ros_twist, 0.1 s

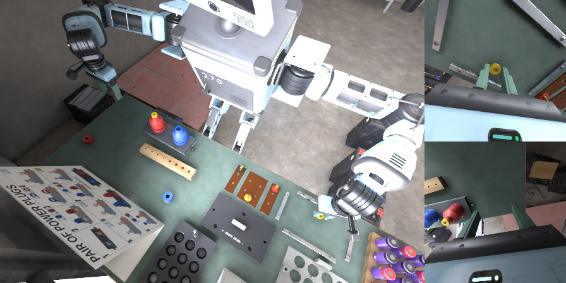R 377 -358 175, -1 0 -100, 0 -100 0, 70. L 338 540 24, 0 -1 -100, 29 -96 1, 25. Base. Camera 686 270 754, -47 -25 -85, -51 86 3

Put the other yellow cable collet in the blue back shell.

right_twist: {linear: {x: 0.000, y: 0.000, z: 0.000}, angular: {x: 0.00, y: 0.00, z: 0.00}}
right_gripper: {position: 0.070}
left_twist: {linear: {x: 0.000, y: 0.000, z: 0.000}, angular: {x: 0.00, y: 0.00, z: 0.00}}
left_gripper: {position: 0.000}
cmd_vel: {linear: {x: 0.000, y: 0.000}, angular: {z: 0.00}}
